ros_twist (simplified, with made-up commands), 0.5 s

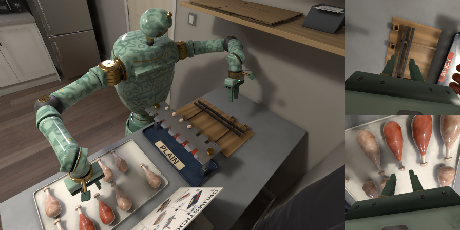R 477 -552 81, 0 0 -100, -2 -100 0, 36. L 544 231 196, 26 -1 -97, -2 -100 0, 36. Base. Camera 865 -545 754, -52 52 -68, 66 75 6

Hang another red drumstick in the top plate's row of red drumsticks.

right_twist: {linear: {x: -0.001, y: 0.001, z: -0.018}, angular: {x: 0.00, y: 0.00, z: 0.00}}
right_gripper: {position: 0.036}
left_twist: {linear: {x: 0.000, y: 0.000, z: 0.000}, angular: {x: 0.00, y: 0.00, z: 0.00}}
left_gripper: {position: 0.036}
cmd_vel: {linear: {x: 0.000, y: 0.000}, angular: {z: 0.000}}
